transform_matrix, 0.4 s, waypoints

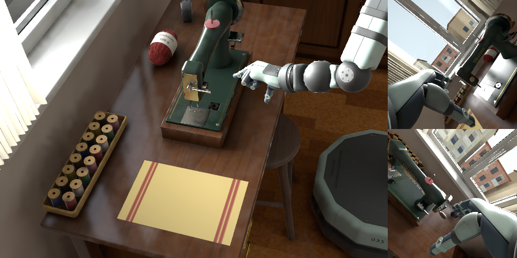R 465 57 357, 0 0 -100, 100 0 0, 81, tips 13 -10 103, 18 89 104, 3 90 105, -11 90 102. L 449 442 264, 45 -11 -89, -86 23 -46, 59, tips 12 11 103, 12 -86 105, 5 -36 62, -8 -34 56. Camera 268 1339 1109, 24 -63 -73, -95 -30 -6
right matrix: 0.000 1.000 -0.002 0.465 1.000 0.000 -0.002 0.057 -0.002 -0.002 -1.000 0.357; gripper: 0.081; thumb: 0.013 -0.010 0.103; index: 0.018 0.089 0.104; middle: 0.003 0.090 0.105; ring: -0.011 0.090 0.102
left matrix: -0.253 -0.858 0.446 0.449 -0.967 0.226 -0.114 0.442 -0.003 -0.461 -0.888 0.264; gripper: 0.059; thumb: 0.012 0.011 0.103; index: 0.012 -0.086 0.105; middle: 0.005 -0.036 0.062; ring: -0.008 -0.034 0.056

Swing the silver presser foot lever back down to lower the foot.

right matrix: 0.001 1.000 -0.002 0.465 1.000 -0.001 -0.002 0.058 -0.002 -0.002 -1.000 0.357
left matrix: -0.255 -0.858 0.445 0.438 -0.967 0.227 -0.117 0.445 -0.001 -0.460 -0.888 0.271; index: 0.013 -0.089 0.104; ring: -0.008 -0.034 0.055
